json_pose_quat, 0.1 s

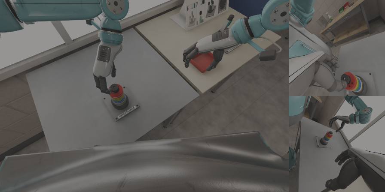R 405 -229 1004, 0 0 -100, 36 93 0, 62, tips 15 8 124, 22 85 125, 4 85 125. L 374 91 991, 0 0 -100, 94 -35 0, 46, tips 16 -16 124, 21 -77 125, 4 -77 125. Base. Camera 125 -6 1358, 44 -4 -90, -9 -100 0
{"right": {"position": [0.405, -0.229, 1.004], "rotation": [0.001, -0.182, -0.983, -0.001], "gripper": 0.062, "thumb": [0.015, 0.008, 0.124], "index": [0.022, 0.085, 0.125], "middle": [0.004, 0.085, 0.125]}, "left": {"position": [0.374, 0.091, 0.991], "rotation": [0.001, 0.823, 0.568, 0.002], "gripper": 0.046, "thumb": [0.016, -0.016, 0.124], "index": [0.021, -0.077, 0.125], "middle": [0.004, -0.077, 0.125]}, "base": [0.000, 0.000, 0.000]}

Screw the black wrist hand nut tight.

{"right": {"position": [0.404, -0.229, 1.005], "gripper": 0.063, "middle": [0.004, 0.086, 0.125]}, "left": {"position": [0.374, 0.117, 1.007], "rotation": [-0.001, 0.780, 0.625, -0.002], "index": [0.022, -0.077, 0.125], "middle": [0.003, -0.077, 0.125]}}
